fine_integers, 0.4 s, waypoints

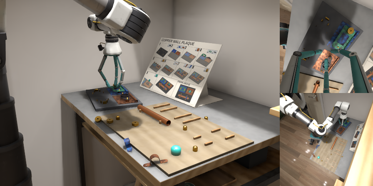R 528 -2 73, 2 0 -100, 90 -44 1, 35, tips 0 -24 199, 21 12 200, -21 12 200. Base. Camera -274 -927 406, 70 66 -29, 69 -73 -1
52818,-207,7273,26611,16548,232,3523,0,-2399,19934,2067,1214,19987,-2100,1180,19996,0,0,0

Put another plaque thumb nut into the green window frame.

43334,-9457,7270,15765,27212,-57,3522,0,-2396,20011,2079,1213,19981,-2114,1176,19990,-19,20,-3
